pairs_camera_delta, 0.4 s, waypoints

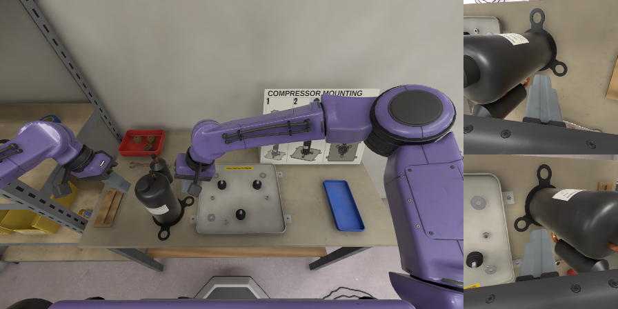R -136 93 562, -42 61 67, -89 -14 -43, 0. L -314 94 563, 42 60 68, -90 15 42, 0. Base. Head 0 52. Camera 664, 0 -62 -79

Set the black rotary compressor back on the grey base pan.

R: position x=-7 y=+0 z=+0 | L: position x=+8 y=+1 z=-1 rotation rx=-0.5 ry=+0.2 rz=+0.0 | base forward=+0 left=+0 turn_left=+0.0 | head pan=+0.2 tilt=-0.2
